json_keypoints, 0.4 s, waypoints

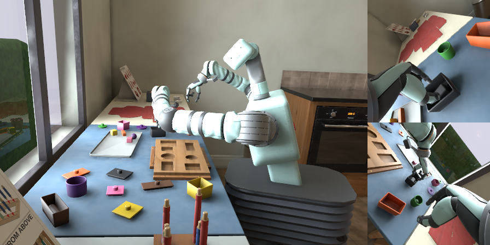R 480 -344 972, 1 1 -100, 86 50 1, 18, tips 13 18 104, 12 61 105, 6 36 62. L 609 -173 857, 0 0 -100, -55 83 0, 16, tips 13 -19 104, 13 -58 105, 6 -37 57. Base. Camera 114 1103 1247, 26 -93 -26, -96 -28 5
{"right": {"points": [479.0, -344.8, 1091.6, 463.4, -353.6, 971.4, 496.4, -334.4, 971.8], "thumb": [12.8, 18.1, 104.4], "index": [12.5, 61.3, 105.5], "middle": [5.5, 36.4, 61.9]}, "left": {"points": [609.6, -172.8, 976.8, 599.5, -157.8, 856.8, 619.2, -187.7, 856.8], "thumb": [13.0, -19.0, 104.4], "index": [12.7, -58.1, 105.4], "middle": [5.6, -36.8, 57.4]}, "base": [0.0, 0.0, 0.000]}

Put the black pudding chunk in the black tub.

{"right": {"points": [479.1, -344.8, 1091.4, 463.5, -353.6, 971.2, 496.4, -334.5, 971.6], "thumb": [12.9, 17.9, 104.4], "index": [12.4, 61.5, 105.5], "middle": [5.5, 36.6, 61.6]}, "left": {"points": [609.3, -173.0, 980.9, 598.7, -157.1, 861.0, 619.5, -188.7, 860.9], "thumb": [13.0, -18.0, 104.4], "index": [12.6, -60.2, 105.0], "middle": [5.6, -36.8, 61.1]}, "base": [0.0, 0.1, 0.000]}
